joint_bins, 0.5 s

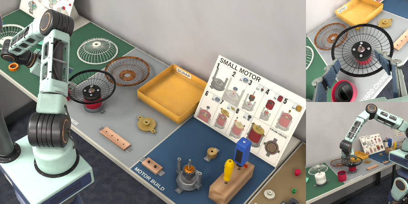R joints -45 59 45 96 -82 90 -30, 341 416 180, 67 -33 -67, -43 -90 2, 94. Torso joints 440. Base. Camera -315 -905 1418, 46 55 -70, 76 -65 -1

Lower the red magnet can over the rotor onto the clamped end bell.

91 167 120 71 110 126 107 189 129 128 128 128
